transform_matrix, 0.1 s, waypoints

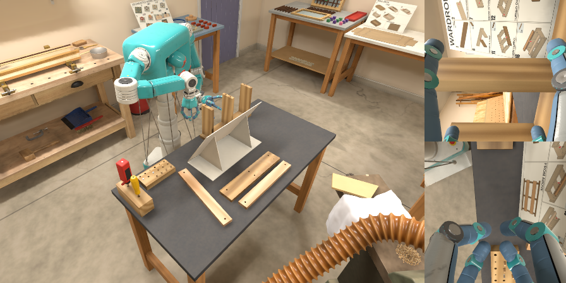R 358 -331 220, 0 1 -100, 38 -93 -1, 17, tips 0 -15 123, 16 0 123, 0 16 123, -17 0 123. L 406 -31 112, 94 -35 1, -24 -67 -71, 126, tips 0 73 123, 72 0 123, 0 -73 123, -72 0 123. Base. Camera 887 -1359 1033, -28 71 -65, 93 37 1
right matrix: 0.926 0.378 -0.003 0.358 0.378 -0.926 0.012 -0.331 0.002 -0.012 -1.000 0.220; gripper: 0.017; thumb: 0.000 -0.015 0.123; index: 0.016 0.000 0.123; middle: 0.000 0.016 0.123; ring: -0.017 0.000 0.123
left matrix: -0.257 -0.242 0.936 0.406 -0.658 -0.666 -0.352 -0.031 0.708 -0.706 0.012 0.112; gripper: 0.126; thumb: 0.000 0.073 0.123; index: 0.072 0.000 0.123; middle: 0.000 -0.073 0.123; ring: -0.072 0.000 0.123
base: 0.000 0.000 0.000

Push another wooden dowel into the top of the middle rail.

right matrix: 0.925 0.379 -0.012 0.349 0.379 -0.925 0.020 -0.364 -0.003 -0.023 -1.000 0.205; gripper: 0.020; thumb: 0.000 -0.016 0.123; index: 0.018 0.000 0.124; middle: 0.000 0.017 0.123; ring: -0.018 0.000 0.124
left matrix: -0.258 -0.239 0.936 0.405 -0.658 -0.666 -0.352 -0.030 0.707 -0.707 0.015 0.112; thumb: 0.000 0.073 0.124; index: 0.073 0.000 0.124; ring: -0.073 0.000 0.124
